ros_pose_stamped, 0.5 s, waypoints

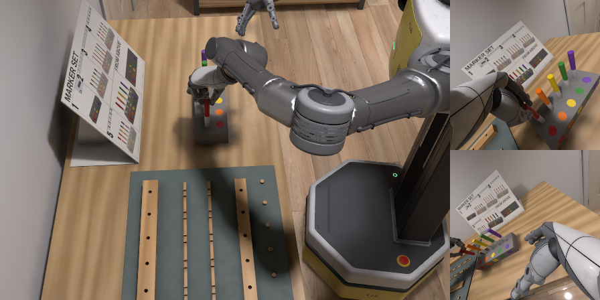R 526 -187 139, -2 90 -43, 91 -16 -38, 104, tips 9 -10 133, 25 112 135, 6 113 135, -11 113 131. L 632 159 154, 3 -6 -100, -98 19 -4, 7, tips 16 -38 134, 26 -61 136, 7 -62 135, -11 -47 60. Base. Camera 460 1104 1145, 8 -62 -78, -99 -13 0
right_pose: {position: {x: 0.5262, y: -0.1870, z: 0.1392}, orientation: {x: -0.706, y: -0.462, z: -0.285, w: 0.454}}
right_gripper: {position: 0.1037}
right_thumb: {thumb_x: 0.0088, thumb_y: -0.0100, thumb_z: 0.1331}
right_index: {index_x: 0.0248, index_y: 0.1123, index_z: 0.1349}
right_middle: {middle_x: 0.0065, middle_y: 0.1127, middle_z: 0.1353}
right_ring: {ring_x: -0.0114, ring_y: 0.1131, ring_z: 0.1313}
left_pose: {position: {x: 0.6320, y: 0.1590, z: 0.1540}, orientation: {x: 0.635, y: -0.772, z: 0.031, w: 0.009}}
left_gripper: {position: 0.0075}
left_thumb: {thumb_x: 0.0164, thumb_y: -0.0377, thumb_z: 0.1345}
left_index: {index_x: 0.0263, index_y: -0.0605, index_z: 0.1357}
left_middle: {middle_x: 0.0072, middle_y: -0.0623, middle_z: 0.1350}
left_ring: {ring_x: -0.0107, ring_y: -0.0469, ring_z: 0.0601}
base: {forward: 0.0000, left: 0.0000, turn_left: 0.000}

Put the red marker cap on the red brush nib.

right_pose: {position: {x: 0.5262, y: -0.1869, z: 0.1392}, orientation: {x: -0.707, y: -0.462, z: -0.285, w: 0.453}}
right_index: {index_x: 0.0249, index_y: 0.1122, index_z: 0.1349}
right_middle: {middle_x: 0.0065, middle_y: 0.1127, middle_z: 0.1354}
right_ring: {ring_x: -0.0114, ring_y: 0.1130, ring_z: 0.1314}
left_pose: {position: {x: 0.6319, y: 0.1594, z: 0.1524}, orientation: {x: 0.635, y: -0.772, z: 0.030, w: 0.008}}
left_gripper: {position: 0.0115}
left_thumb: {thumb_x: 0.0162, thumb_y: -0.0354, thumb_z: 0.1346}
left_index: {index_x: 0.0258, index_y: -0.0624, index_z: 0.1357}
left_middle: {middle_x: 0.0072, middle_y: -0.0643, middle_z: 0.1350}
left_ring: {ring_x: -0.0107, ring_y: -0.0470, ring_z: 0.0601}
